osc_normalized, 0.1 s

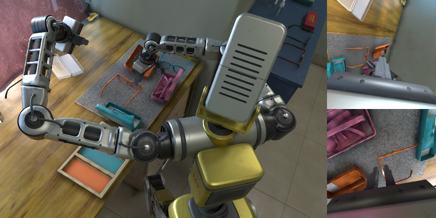R 472 154 63, 2 26 -97, -70 70 17, 17. L 501 352 269, 50 -50 -71, 50 -50 71, 0. Base. Camera -368 340 961, 58 -22 -78, -24 -97 10

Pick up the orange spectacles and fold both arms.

[0.001, 0.005, -0.019, 0.000, 0.000, 0.000, 0.68, 0.000, 0.000, 0.000, 0.000, 0.000, 0.000, 1.00, 0.000, 0.000, 0.000]
